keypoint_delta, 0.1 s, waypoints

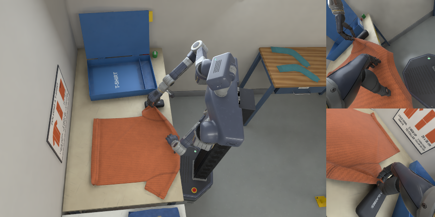R 87 1593 1039, 0 100 0, -85 0 -52, 0, tips 17 46 121, 22 62 125, 4 60 125, -12 57 122, -27 59 109. L 233 1645 743, 0 100 0, 20 0 -98, 91, tips 14 5 125, 21 -101 126, 4 -101 125, -12 -96 122, -27 -96 106. Base. Camera 2462, 8 84 53, 100 -10 0

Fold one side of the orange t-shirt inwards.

R499501500497499499504499503t501518491i499484494m501494498r500502500l500500500 L490470490496500522504500478t502482502i499509502m500505501r500499500l500500500 B500500500
